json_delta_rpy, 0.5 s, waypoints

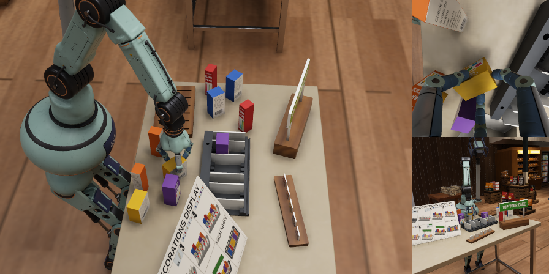R 336 -177 78, 0 0 -100, 97 -24 0, 49, tips 0 -32 147, 28 16 147, -29 17 147. Base. Camera 537 -1206 1389, -7 65 -75, 100 7 -2

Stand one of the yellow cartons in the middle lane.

{"arm": {"position": {"x": 0.0, "y": 0.0, "z": 0.1}, "grip": 0.20, "thumb": {"thumb_x": 0.0, "thumb_y": 12.6, "thumb_z": -4.1}, "index": {"index_x": -14.7, "index_y": -8.5, "index_z": -5.2}, "middle": {"middle_x": 14.8, "middle_y": -8.5, "middle_z": -5.1}}}
